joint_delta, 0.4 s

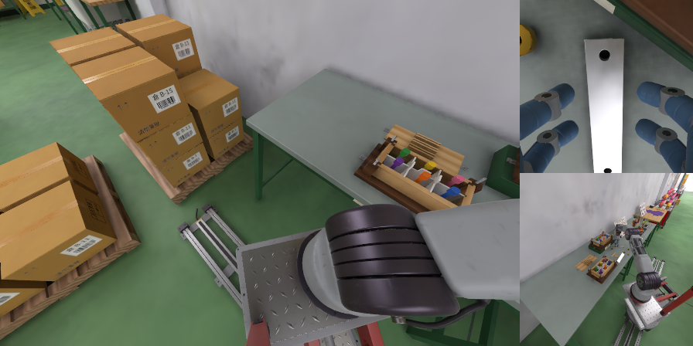R joints 102 64 48 0 69 10, 141 -746 39, 0 0 -100, -37 -93 0, 52, tips 19 -34 147, 18 34 147, -18 34 146, -18 -34 146. Torso joints 381. Base. Camera 292 175 520, 54 -12 -83, -21 -98 0

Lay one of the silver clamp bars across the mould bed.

R500517506500477500485t500509500i500492500m500492500r500508500
